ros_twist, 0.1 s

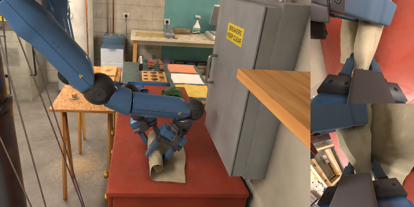R 496 -134 952, -52 0 -86, 86 1 -52, 51. L 497 -26 953, 48 0 -88, -88 0 -48, 46. Base. Camera 417 -979 1530, 7 91 -40, 100 -5 6

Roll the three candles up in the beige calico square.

right_twist: {linear: {x: 0.000, y: 0.000, z: 0.000}, angular: {x: 0.00, y: 0.00, z: 0.00}}
right_gripper: {position: 0.058}
left_twist: {linear: {x: 0.000, y: 0.000, z: 0.000}, angular: {x: 0.00, y: 0.00, z: 0.00}}
left_gripper: {position: 0.038}
cmd_vel: {linear: {x: 0.000, y: 0.000}, angular: {z: 0.00}}
